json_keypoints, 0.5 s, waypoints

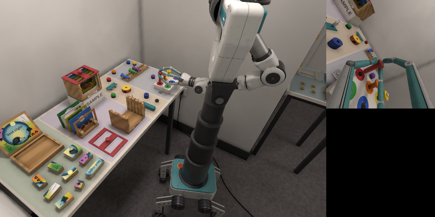R 286 -384 919, 93 -37 -6, -30 -81 50, 18, tips 0 -15 199, 14 7 198, -14 8 199. Base. Camera 180 680 1595, 5 -74 -68, -99 -11 4
{"arm": {"points": [174.4, -339.4, 926.5, 291.2, -368.6, 909.8, 279.9, -399.7, 928.9], "thumb": [0.0, -15.0, 199.4], "index": [13.6, 6.8, 198.4], "middle": [-14.3, 8.0, 199.1]}, "base": [0.0, 0.0, 0.000]}

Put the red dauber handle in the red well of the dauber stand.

{"arm": {"points": [174.2, -339.3, 912.7, 288.7, -374.9, 899.8, 282.0, -393.4, 911.2], "thumb": [0.0, -0.3, 194.9], "index": [-2.7, -4.6, 190.9], "middle": [1.7, -4.0, 192.0]}, "base": [0.1, 0.0, 0.000]}
